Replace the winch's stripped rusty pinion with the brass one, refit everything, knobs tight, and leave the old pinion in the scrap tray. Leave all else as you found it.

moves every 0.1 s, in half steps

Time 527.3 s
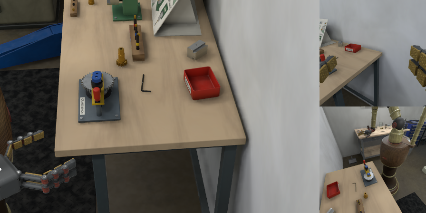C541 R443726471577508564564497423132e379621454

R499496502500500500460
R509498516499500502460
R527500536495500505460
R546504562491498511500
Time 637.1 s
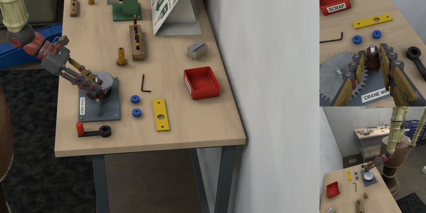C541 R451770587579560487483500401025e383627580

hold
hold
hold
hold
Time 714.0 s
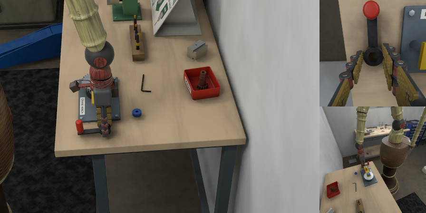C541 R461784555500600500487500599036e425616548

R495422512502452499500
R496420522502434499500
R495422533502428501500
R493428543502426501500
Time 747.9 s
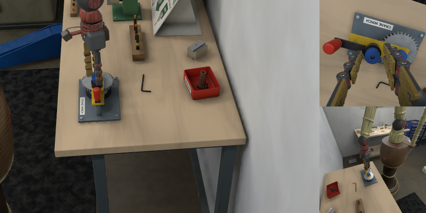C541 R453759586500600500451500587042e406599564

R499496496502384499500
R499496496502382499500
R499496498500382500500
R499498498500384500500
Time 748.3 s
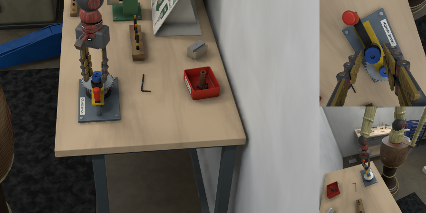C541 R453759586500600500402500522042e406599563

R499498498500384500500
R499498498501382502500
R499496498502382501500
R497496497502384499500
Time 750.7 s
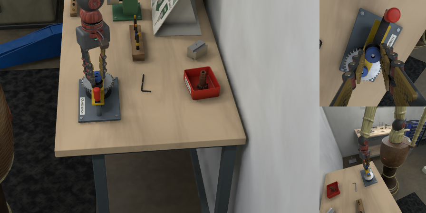C541 R453759587500600500410500456029e406599563

R496498495498616501500
R496498495498618501500
R496498495498618501500
R496498495498616501500
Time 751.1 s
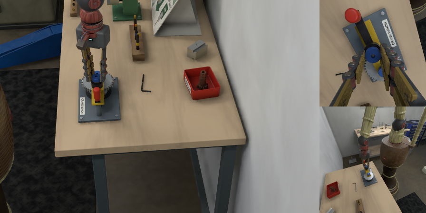C541 R453759586500600500407500537029e406599563

R496498495498616501500
R497498497498618501500
R497498497498618501500
R497498497498616501500
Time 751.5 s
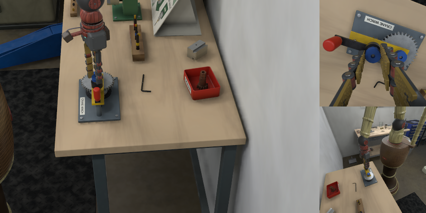C541 R453759586500600500465500594029e406599563

R495498497498616501500
R495498497498616501500
R497498497498618501500
R498498499498618501500
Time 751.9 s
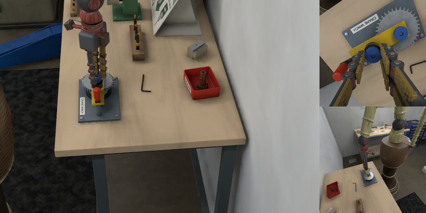C541 R453759586500600501545499589029e406599563

R498498499498616501500
R498498499498616501500
R498498499498616501500
R498498499498616501500
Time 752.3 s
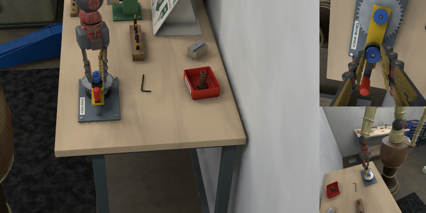C541 R453759586501600501596499527029e405599563

R498498499499616502500
R499498498499618502500
R499498498498618501500
R499498498500610500513
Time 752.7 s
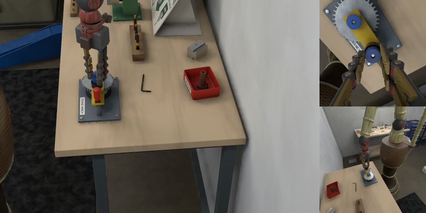C541 R453760586500600500585499447029e406599564

R499496498500576500500
R499496498500536500500
R499496496500510500500
hold
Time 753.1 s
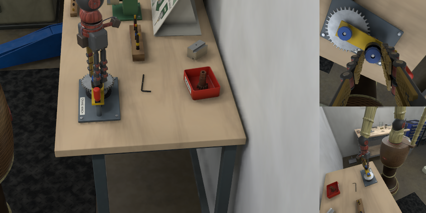C541 R453759586500600500561500421037e406599564

hold
R499498498500500500500
hold
hold
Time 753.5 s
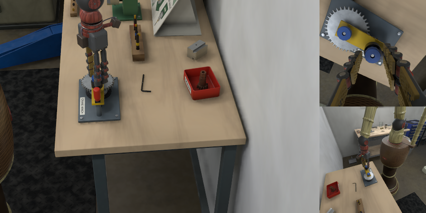C541 R453760586500600500561500421042e406599564

hold
R498496499502454499500
R497496497502408499500
R499496496500384500500
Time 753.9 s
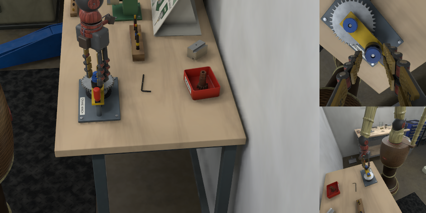C541 R453759586500600500588500452042e405599563

R499498498501384502500
R499498498501384502500
R499498498500384500500
R499496496502382499500
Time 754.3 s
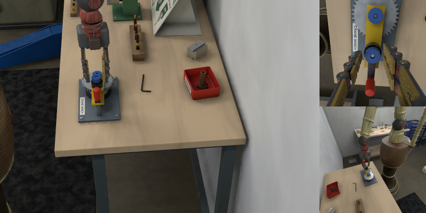C541 R453760586500600500595500532042e406599564

R497496497502382501500
R499496496501384502500
R499498498500384500500
R499498498502384499500
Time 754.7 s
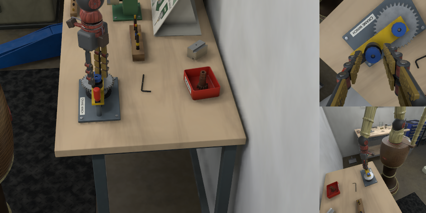C541 R453760586500600500540500592042e406599564

R498498499502384499500
R499496498500384500500
R499496496500382500500
R499496498501382502500
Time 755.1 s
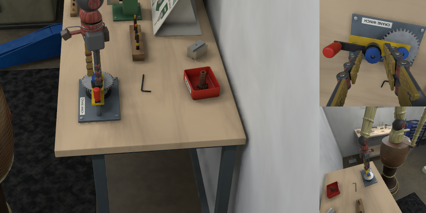C541 R453759586500600500459500591042e406599563

R499498498501384502500
R499498498502384499500
R497498497502384499500
R497496497500382500500
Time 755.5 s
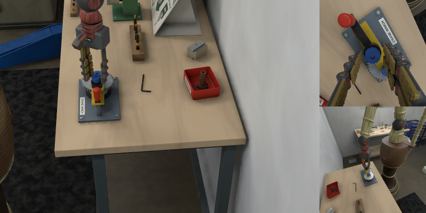C541 R453760586500600500405500532042e406599563

R499496498500382500500
R499496498502384499500
R499498498502384501500
R499498496500384500500
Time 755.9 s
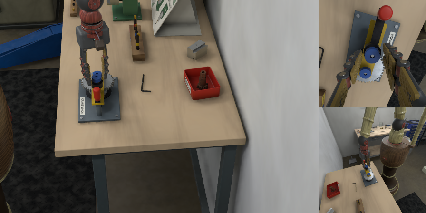C541 R453760586500600500413500451042e406599563

R499498498500384500500
R498496499500384500500
R498496499502382499500
R499496496502382501500
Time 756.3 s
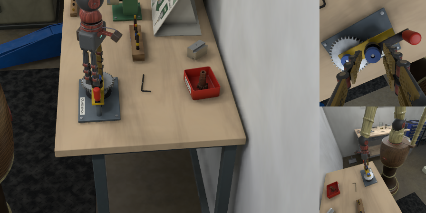C541 R453759586500600500478500402042e405599564

R499498496501390502475
R499498498500426500500
R498498499500464500500
hold
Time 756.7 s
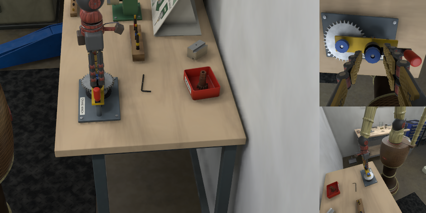C541 R453760586500600499523500403042e406600564

hold
R499496496502500499500
hold
hold
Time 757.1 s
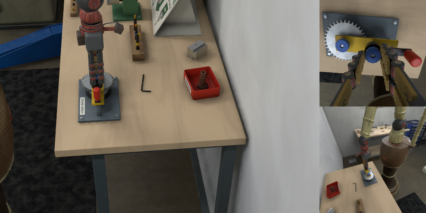C541 R453760586500600500523500403030e406599563

hold
R499496496500544500500
R499496496500586500500
R499496496498608501500
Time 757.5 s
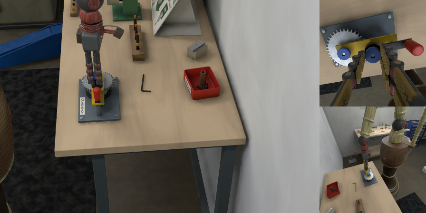C541 R453760586500600500485500401029e406599563

R499496496498610501500
R499496496498612499500
R499496496498610501500
R498496494498610501500
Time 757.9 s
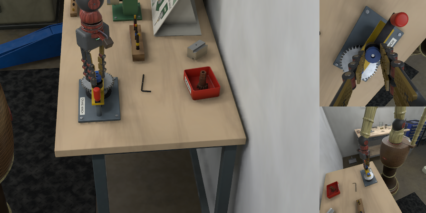C541 R453760587500600501420500441029e406599563

R498496494498610501500
R498496494498610501500
R496496495498612501500
R498496499498614501500
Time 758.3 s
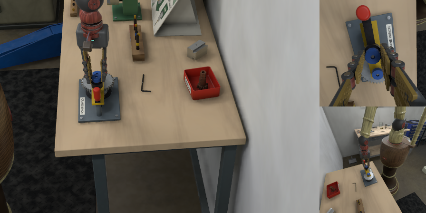C541 R453760586501600500401501513030e405599563

R498496499500614500500
R497498497500614500500
R497498497500614500500
R497498497501614502500
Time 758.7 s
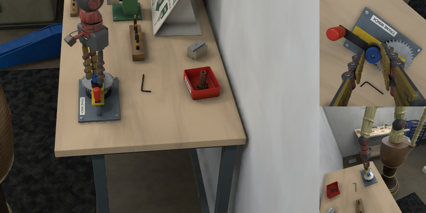C541 R453760586500600500440500580030e405599563

R497498497500612500500
R499498498500612500500
R498498499498614501500
R498498499500614500500
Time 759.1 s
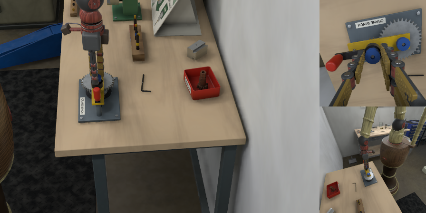C541 R453760586500600500513500599030e406600564

R499498496500614500500
R497498497500614500500
R499498496498614501500
R498498499498614501500
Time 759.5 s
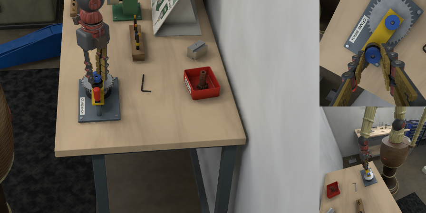C541 R453760586500600500579500561030e406600563

R498498499499612498500
R499498496499612498500
R499498496500614500500
R499496496500614500500
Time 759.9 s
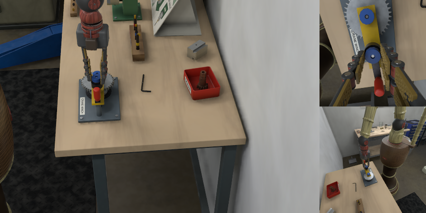C541 R453760586500600500599500487030e406600563

R499496496500614500500
R499496496498614501500
R497498497498606501500
R499498498499570498500
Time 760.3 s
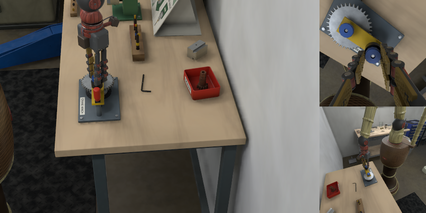C541 R453760586500600500565500424030e406600563

hold
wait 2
R496498495500502500515
hold
hold
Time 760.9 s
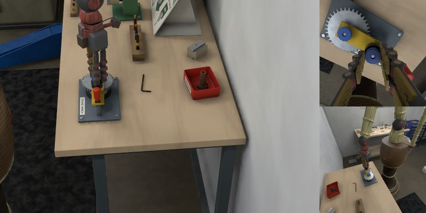C541 R453760586500600500561500421029e406600563

hold
R499496498500502500500
hold
hold
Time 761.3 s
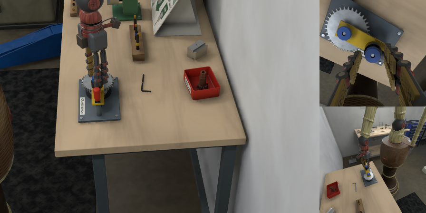C541 R453760586500600500560500420044e406600563

hold
R499472498502500499516
R499450498504498499500
R499448498514490492500
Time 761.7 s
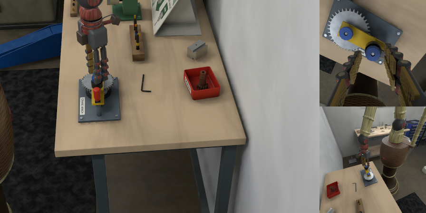C541 R453755586501600501560501420044e403597562

R495462495523482485500
R496470493528478480500
R498468494529476477500
R498470494529478477500
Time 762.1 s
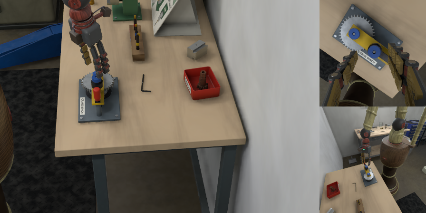C541 R452749586511597519571506430060e392592553

R498470494529478477500
R496470495526478476500
R496470495526478474500
R497472497524482475500
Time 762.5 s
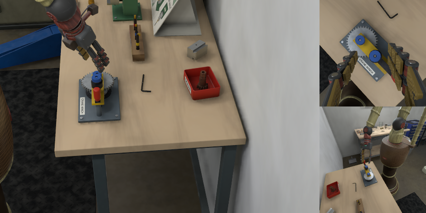C541 R452743585522589540582505443060e374599543

R499476496521484478500e452526478
R499482496515488481500
R501490496
hold
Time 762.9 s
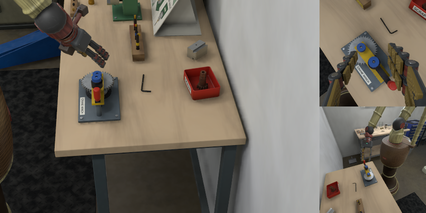C541 R452740584529580552587500450060e366604539

R498496499
hold
hold
hold
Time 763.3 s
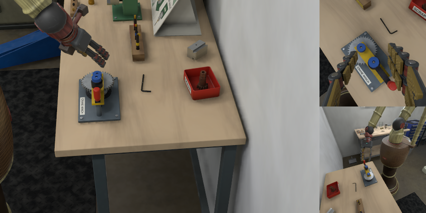C541 R452740584529581552587500450060e366603539

R497496497
hold
hold
R498498499
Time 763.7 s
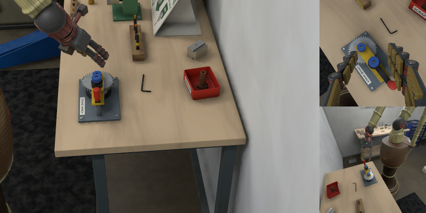C541 R452739584529581552587500450060e366603539

hold
hold
hold
hold
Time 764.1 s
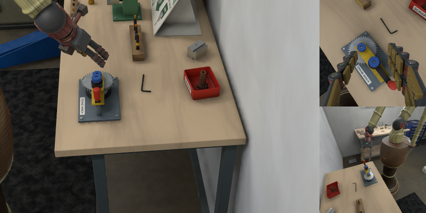C541 R452740584529581552587500450060e366603539

done
